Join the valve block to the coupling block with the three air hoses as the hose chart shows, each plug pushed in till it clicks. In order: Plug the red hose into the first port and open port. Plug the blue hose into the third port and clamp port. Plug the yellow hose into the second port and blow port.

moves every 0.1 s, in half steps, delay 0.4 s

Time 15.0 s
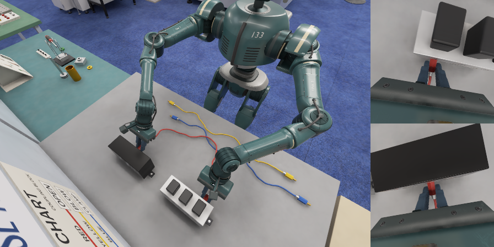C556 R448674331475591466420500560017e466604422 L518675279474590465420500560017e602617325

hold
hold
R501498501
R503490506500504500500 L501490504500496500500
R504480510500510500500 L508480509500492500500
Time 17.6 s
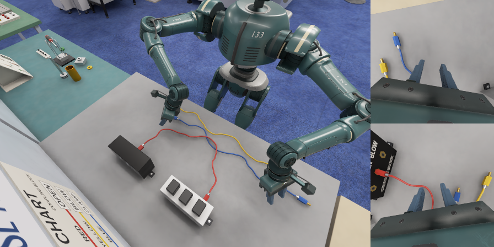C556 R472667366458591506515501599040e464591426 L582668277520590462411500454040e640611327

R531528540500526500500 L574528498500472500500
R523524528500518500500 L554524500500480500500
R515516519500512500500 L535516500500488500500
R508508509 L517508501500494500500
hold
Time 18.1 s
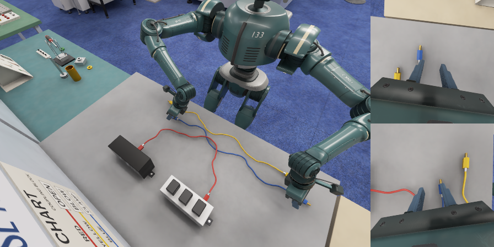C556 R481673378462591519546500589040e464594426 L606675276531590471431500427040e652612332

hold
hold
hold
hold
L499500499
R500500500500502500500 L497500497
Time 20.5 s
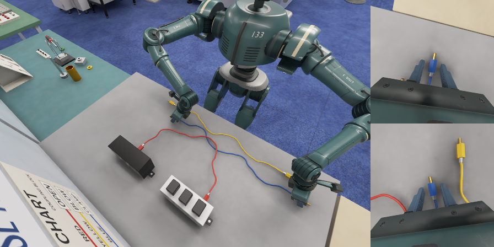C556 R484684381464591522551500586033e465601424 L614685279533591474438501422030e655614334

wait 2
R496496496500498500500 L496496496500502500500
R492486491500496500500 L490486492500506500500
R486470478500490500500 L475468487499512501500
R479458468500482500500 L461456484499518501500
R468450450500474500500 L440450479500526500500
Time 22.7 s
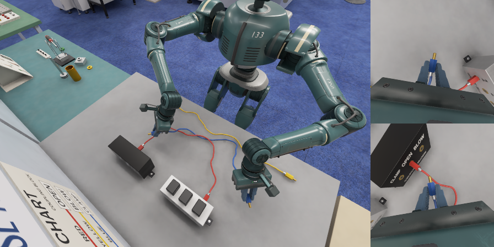C556 R464664343459591489474500597017e470594419 L549666280502591458400500496017e618613323

R507508478500466500500 L404508558500538500500
R508508479500464500500 L405510556500536500500
R504514478500466500500 L411512548499536501500
R501520477500468500500 L423520537500534500500
R497526479500474500500 L441526521500528500500
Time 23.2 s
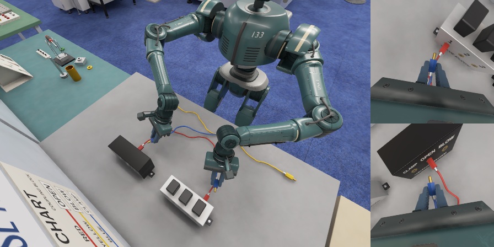C556 R465665336464590477444500583017e469595420 L522667294488591460405500530017e602615325

R494528481499480499500 L457528506501520501500
R494524484499488499500 L476524497500514503500
R495518488500492500500 L489518494499508501500
hold
hold
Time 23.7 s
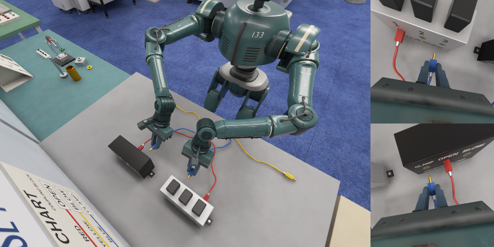C556 R465670330472590467424500565017e469600419 L503672304477591465417500556017e590617329

hold
hold
hold
R494498497 L499498493
R489498494 L495496486501498499500
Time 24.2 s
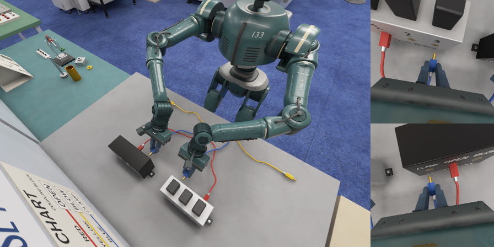C556 R464674328474590466420500561017e469602419 L500675303474590466420500560017e589618329

R486500488 L491496481
R484502485 L488498481
R485502481499500501500 L487500480
R486502478 L486500478499500501500
R479500473497500503500 L481500474496500504500
R475498469496500504500 L479498468
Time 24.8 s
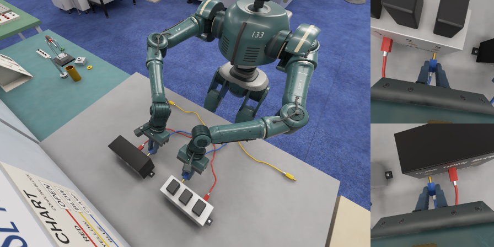C556 R461674326474591466421500561017e471604417 L499675299475591467420500560017e586618330

R475498469 L477498469496500504500
R475498469494500505500 L478498466494500505500
R477498472 L481498474
R479498473 L483498475
R489498488494500503500 L493498490496500504500
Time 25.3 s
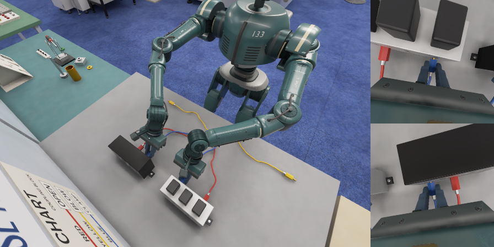C556 R459674323474591467420499561017e476607413 L496675296475591467420500560017e581618333

R499500501497500500500 L503500503499500501500
R501500504 L505500506
hold
hold
R500500503500500500523 L503498503501500499523
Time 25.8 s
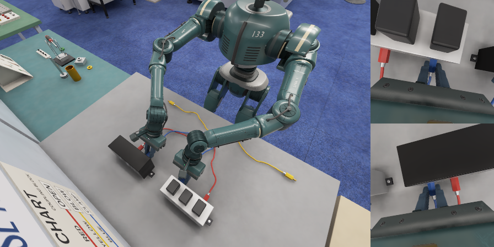C556 R459674323474591467420499561017e474606414 L496675296475591467420500560017e582618332

hold
hold
hold
hold
hold
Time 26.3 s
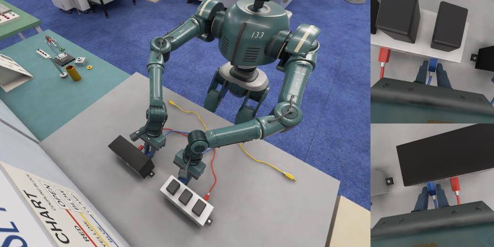C556 R459674323474590466420500560029e473606415 L496675296475591467420500560031e583617331

R500498500 L501500501500498500500
R500496500500502500500 L501498501500496500500
R501492501500504500500 L503494503500492500500
R505488506500506500500 L504486504500484500500
R505482509500508500500 L508480506500474500500
R505476512500510500500 L511476509500468500500
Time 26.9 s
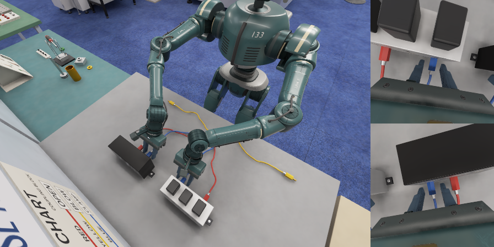C556 R459674323474590466421500561040e473605415 L496675296475591467419500559040e583617331

R506474513500512500500 L512474511500466500500
R508472515500514500500 L512472511500464500500
R508476515500514500500 L514474509500462500500
R506480516500512500500 L518480508500462500500
R506488519500512500500e495478507 L524486505500462500500
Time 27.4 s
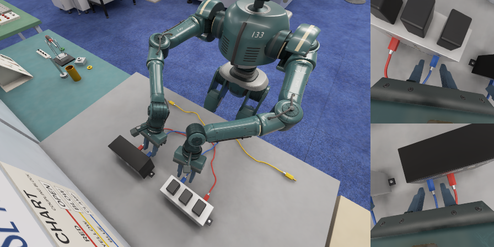C556 R460669325472590468425500566040e472602416 L498670298483591462409500542040e582615331

R505492520500514500500 L530492503500464500500
R506496522500514500500 L533498500500464500500
R505500523501512499500 L536500497500464500500
R503502524501512499500 L536502497500462500500
R503504524500514500500 L534502499500464500500
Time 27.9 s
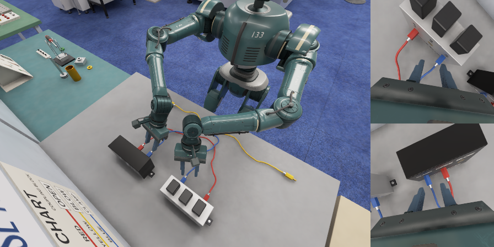C556 R462664329468590471434500575040e471597417 L503665300496591458400500508040e580613332

R505502523500514500500 L537502499500462500500
R505502523500512500500 L537502499501462499500
R503502524500512500500 L535502500501464499500
R503502524500514500500 L534502502500464500500
R505500523500514500500 L535502500500462500500
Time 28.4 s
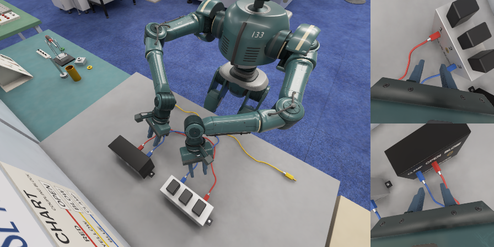C556 R463664336465590476444500583040e469594420 L514665299511591460404499471040e582613331

R505502523500512500500 L535502500500464500500
R503502524500512500500 L535502500500464500500
R503502524500514500500 L534502502500462500500
R505502523500514500500 L534502502501462499500
R505502523501512499500 L534502502501464499500
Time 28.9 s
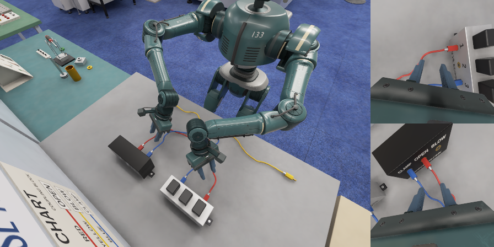C556 R464664342462590480454500589040e467592422 L523665299524591466419500441040e584614330

R505502523501512499500 L534502502500464500500e513492494
R503500524500512500500 L534500502500462500500e516488494
R503500524500514500500 L534500502500462500500e512484492
R503502524500514500500 L532502503500464500500e515486492
R505504523500512500500 L533502500500464500500e515486492
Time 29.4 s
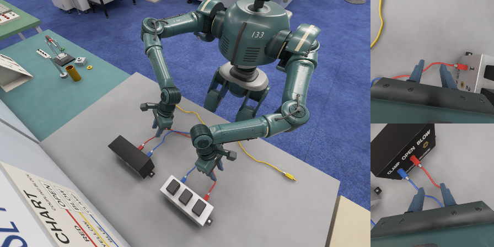C556 R465665348460591485465500594040e465591424 L532666300535591477444500417040e586614329

R505502523500512500500 L534500502500462500500e517486492
R505500523500514500500 L532500503500462500500e515484492
R506502524500514500500 L532502503500464500500e520484492
R505502523500512500500 L531502502500464500500e522484494
R505502523500512500500 L531502502500462500500e522486494
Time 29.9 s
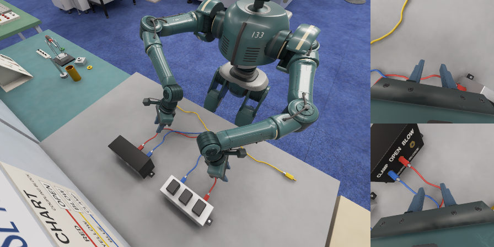C556 R466665354459590489475500597040e464590426 L540666300540591488471500404040e590611328

R505500523500514500500 L531500502500462500500e524486494
R506502524501514499500 L532502503503462500500e527494494
R505500523500512500500 L530500503503464500500
R503502524500512500500 L530502503500464500500
R503502524500514500500 L530502503500464500500e530498494
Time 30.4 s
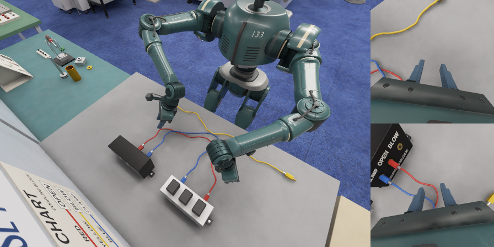C556 R468666361457590495489500599040e463590428 L549667300542591503509500400040e596606325

R505502523500514500500 L531502502500464500500e530486494
R505502523500512500500 L530500500500464500500
R505502523500512500500 L528500501500462500500
R506502524501514499500 L530502503500462500500
R506500524501514499500 L530502503500462500500
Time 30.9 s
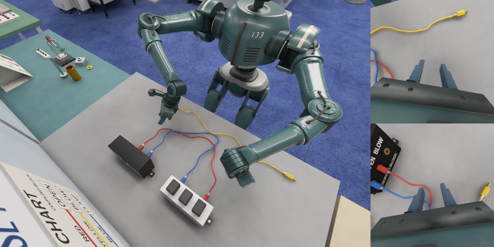C556 R469666367457590500501500600040e462589430 L557667301538591517541500409040e603605324

R505502523500512500500 L528502501500464500500
R505502523500512500500 L528502501501464499500
R504502526500514500500 L528502501503464500500
R506502524500514500500 L528502501501462501500
R505502523500512500500 L528502501500462500500
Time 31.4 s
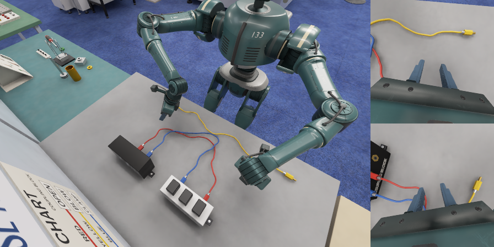C556 R470666373458591505512500599040e461589432 L565667301530591529570500428040e613606323

R505502523500512500500 L527502500500464500500
R505502523500514500500 L528502499500464500500
R506500524500514500500 L528500499500464500500
R506500524500514500500 L528500499500462500500
R505502523500512500500 L527502500500464500500
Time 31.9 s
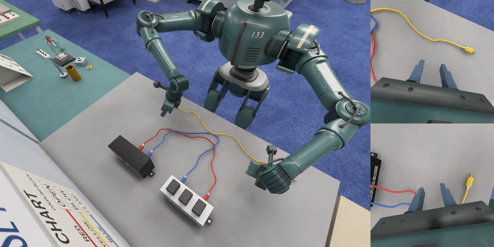C556 R472667380459591510524500597040e459589435 L572668301519591538590500456040e623607323

R505502523501512499500 L527502500500464500500
R506502524501512499500 L527502500500462500500
R506502524500514500500 L528502499501462501500
R506504524500514500500e495496510 L528504499501464501500
R506506524500514500500e495496510 L530506497500464500500
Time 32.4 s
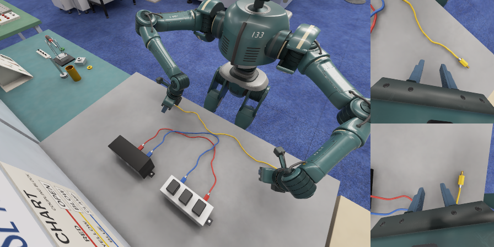C556 R473667386460591515535500594040e458589437 L580668301505591542599500488040e635607325

R507508526500512500500e495498510 L531508499500464500500
R507510529500512500500 L536510497500462500500
R508512530500514500500 L537512499500462500500
R508514530500514500500 L537514499500464500500
R508516530500512500500 L536514497500464500500
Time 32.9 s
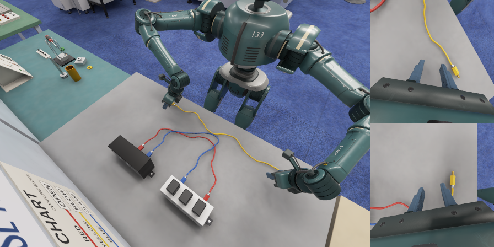C556 R474668392462591519546500589040e457589439 L587669300492591541598500519040e644607328

R508514530500512500500 L536514497500464500500
R507514531500514500500 L538514498500464500500
R508514530500514500500 L538514498501464501500
R509514527500512500500 L534514496501466501500
R507510523501508499500 L528512499500472500500
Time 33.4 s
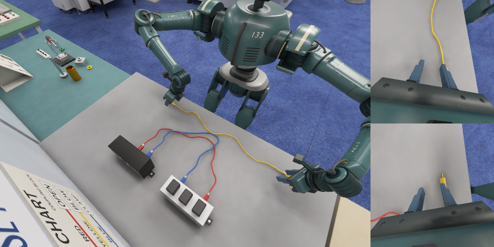C556 R477672400465591523556500583040e455590442 L596673300479591536586500551040e656607334

R502506514501504499500 L516506499500484500500
R501502507500502500500
hold
hold
R501502501500502500500 L504502499500498500500
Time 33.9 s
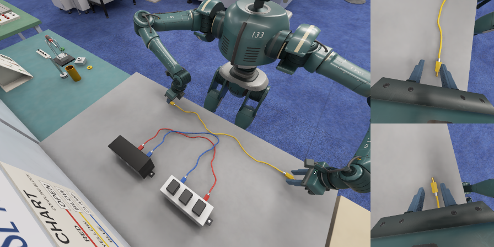C556 R479675407468591527564500577040e454593445 L605676299468590528567500574040e666606342

R501504504 L507502499500494500500
L507502499
hold
hold
hold
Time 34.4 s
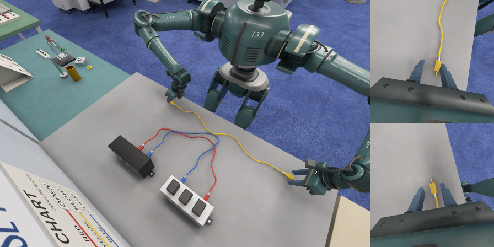C556 R479676407468591527565500576040e454593445 L606676299468590528565500576040e667606342

L501500501500506500500
L501500504500516500500
R500502500 L500500506499526499500
L500502506499532499500
R500502500 L501500504500536500500
R500502500 L503500506500538500500
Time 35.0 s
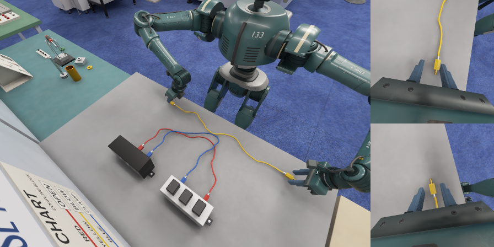C556 R479676408468591527565500576040e454593445 L606676299469590529569500573040e667606342

L503502506500538500500
R500502500 L501502507500538500500
L503500506501536499500
R500502500 L503500506500536500500
R500502500 L501500504500536500500
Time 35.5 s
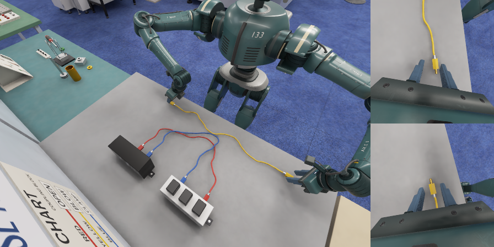C556 R479676408468591527565500576040e454593445 L607677301479591537587500550040e663607339

R500502500 L503502506500538500500
L501500504500538500500
R500502500 L503500503499536499500
R500502500 L503500503500536500500
L504502504500538500500
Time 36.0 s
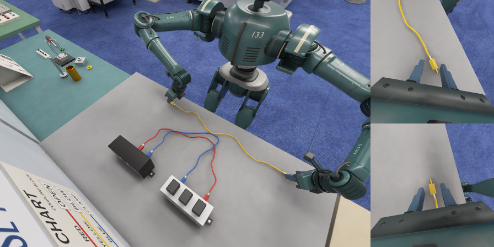C556 R479677408468591527565500576040e454594445 L607677302494590542599500514040e658608335

R501502499 L503502503500538500500
R501502499 L503500503500536500500e486496491
R499502499 L503500503500536500500
R500502500 L503500503500536500500
R500502500 L503502503499538499500
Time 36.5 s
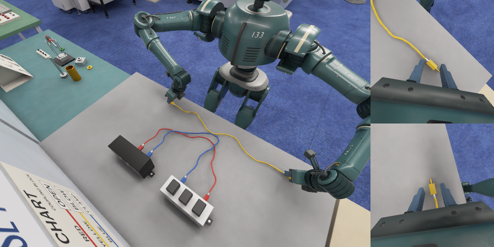C556 R479677407468591527565500576040e454594445 L608677303508591542598500480040e654609333

R500502500 L501502501499538499500
R500502500 L501500501500536500500
R500502500 L501500501500536500500
R500502500 L501500501500536500500
R500502500500498500500 L501502501500538500500
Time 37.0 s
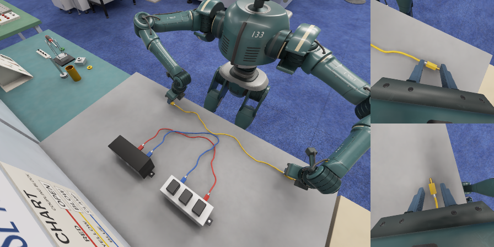C556 R479678407468591527565500576040e454594445 L609677304522591536586500449040e652608332

R500502500 L501502501500538500500
R500502500 L503500500500536500500
R500502500 L501500499500536500500
L500500500500536500500
R500502500 L500500500500536500500
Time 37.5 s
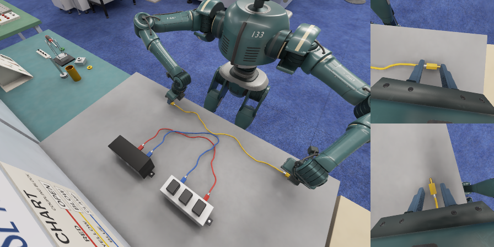C556 R479678407468591527564500577040e454595444 L609677304533591527563500423040e651609331

L500500500500538500500
R500502500 L500502500500538500500
R499502499 L500502500500536500500e504494502
L500502500500536500500
R500502500 L499500499500536500500
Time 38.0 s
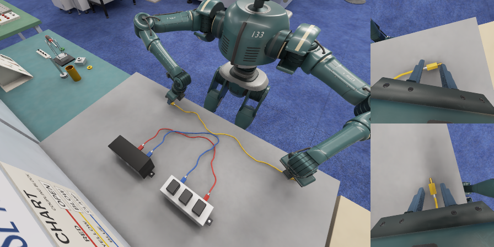C556 R479679407468591527564500577040e454595444 L609677304539591516538500407040e651608331

L500500500500536500500
R501502499 L500500500500536500500
L497500500500536500500
R500502500 L497502500500538500500
L497502500500538500500
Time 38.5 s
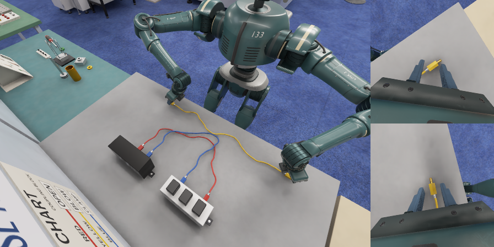C556 R479679407468591527564500577040e454595444 L609678304542591502504500400040e652608332

R500502500 L499500501500536500500
R500502500 L497500500500536500500
R500502500 L499502499500536500500
R500502500 L497502500500536500500
R500504500 L496502501500536500500
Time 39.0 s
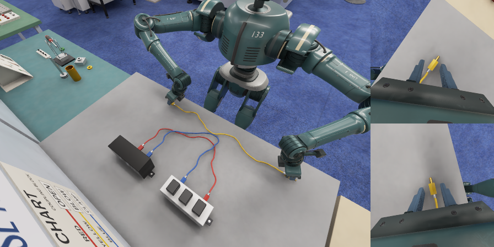C556 R479679407468591527564500577040e454595444 L609678304540591488470500404040e655607334

R499506499500498500500 L497508500500530500500
R499510499 L500516500500524500500
R500516500 L500528500
R500522500 L500534500500504500500
R500520500 L500532500
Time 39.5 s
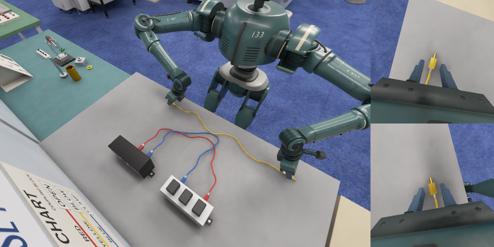C556 R479680407467591527564500577040e454596444 L608679304534591475439500421040e659607336

R500514500 L500524500e492498494
hold
L499510501
R501506501500500500460 L499510501501500501460
hold
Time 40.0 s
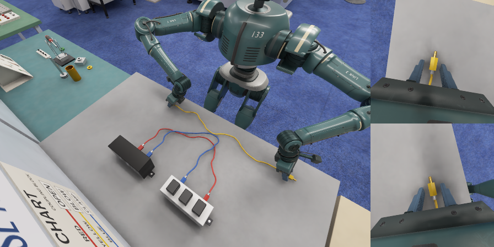C556 R479684407467591527564500577040e454598443 L608685304532591473435500424040e659608336

hold
hold
L500510497
R497506497500500500500
hold
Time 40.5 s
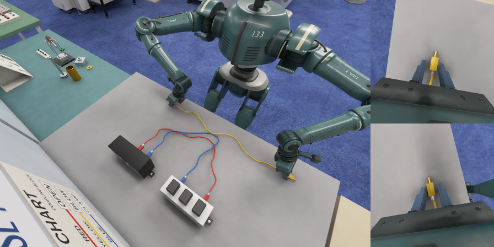C556 R479684407467591527564500577021e454598443 L608685304532591473435500424022e658608335

hold
R495500494500498500500 L497502494500502500500
R491492490500494500500 L495494491500506500500
R485478481500488500500 L484478485500510500500
R479464471500482500500 L473460479500516500500
R468460459500476500500 L459456470500522500500
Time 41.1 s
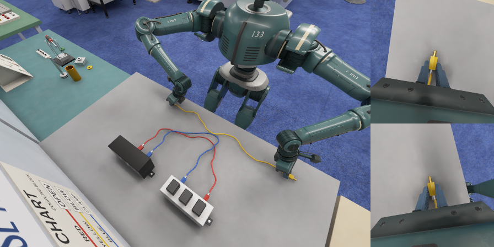C556 R479684407467591526563500577017e454598443 L608685304532591472434500425017e658608335

R461460449500472500500 L448458463500528500500
R456462437500468500500 L438462459500532500500
R454466434500464500500e509474489 L434466457499534501500
R452470433500464500500 L433470456499534501500
R452470433499464501500 L433470456500532500500
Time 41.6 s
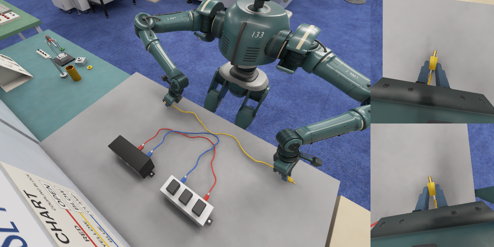C556 R472676398463591520549500587017e454593443 L599677297527591468422501437017e655606333

R457474434499464501500 L430474461500532500500
R459478437500464500500 L425478471499534501500
R462484440500464500500 L422484479499534501500
R466490445500466500500 L418490487500532500500
R469494445500466500500 L413494493500534500500e441490483
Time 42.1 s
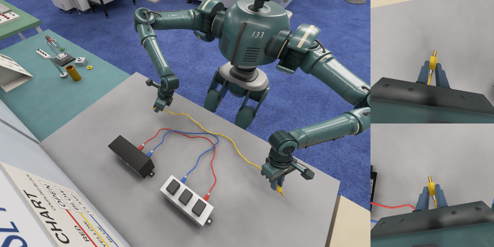C556 R460668381459591508518500598017e456589441 L581669287516591461407501463017e644605328

R470496446500464500500 L411496497499534501500e443492487
R473498449499464501500 L412496501499534501500
R475500452499464501500 L415498504500532500500
R481502458500464500500 L416500511500534500500
R485502462500464500500 L415504520500534500500
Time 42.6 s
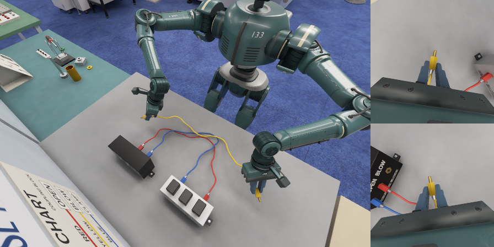C556 R451665367459591496489500599017e457589438 L561666284504591458400500490017e633604325

R492506470499466499500 L419506527500532500500
R494508476499466499500 L419506533499532501500
R495510477500464500500 L420508537499534501500
R495508477500464500500 L422510536501534501500
R495514477500466500500 L428516528501532501500
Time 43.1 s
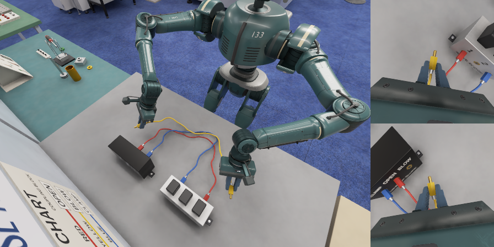C556 R446666355463591481455500589017e458592436 L536667288491591459403501524017e615604323

R493522477500470500500 L437520520500530500500
R493526477500474500500 L451526509500526500500
R492528480500480500500 L466528498500520500500
R492524485500486500500 L481524493499512501500
R493518490500492500500 L492516494499508501500
